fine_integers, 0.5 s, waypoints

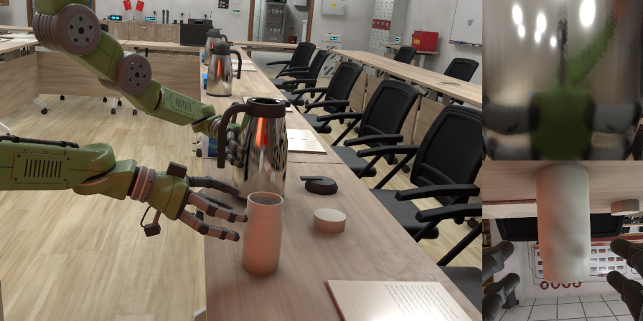R 422 -55 112, 95 5 -31, -4 100 2, 92, tips 18 -54 147, 18 54 146, -18 54 146, -18 -54 146. L 516 290 118, 56 -82 -14, -82 -57 1, 116, tips 18 64 147, 18 -69 146, -18 -71 145, -18 66 147. Camera 348 -846 465, 10 95 -31, 99 -8 7
42220,-5508,11239,-235,18829,482,9205,1842,-5425,14665,1842,5380,14636,-1842,5381,14636,-1842,-5364,14640,51557,28993,11792,17685,-9155,15326,11639,1784,6384,14743,1842,-6855,14587,-1842,-7109,14495,-1842,6588,14675

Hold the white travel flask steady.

40732,-5522,9958,-972,18861,659,9239,1842,-5447,14603,1842,5410,14634,-1842,5411,14633,-1842,-5396,14637,51517,29159,11163,17795,-9189,15267,10185,1840,3317,14999,1842,-1483,14488,-1842,-1533,14497,-1842,1177,14408
